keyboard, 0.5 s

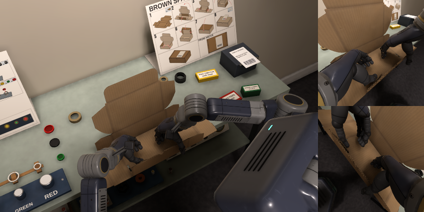R 23 931 614, 13 97 -18, -78 22 59, 86, tips 15 -4 124, 21 98 125, 4 95 124, -12 99 121, -28 98 105. L -85 911 569, 56 82 11, 19 0 -98, 35, tips 15 -22 124, 21 -72 125, 4 -72 125, -12 -73 122, -28 -75 109. Base. Camera 1758, -2 76 65, 100 2 0

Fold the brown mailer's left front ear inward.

R> z10 L> a57 f3 w3 q14 j1 z3 thumb 0 1 0
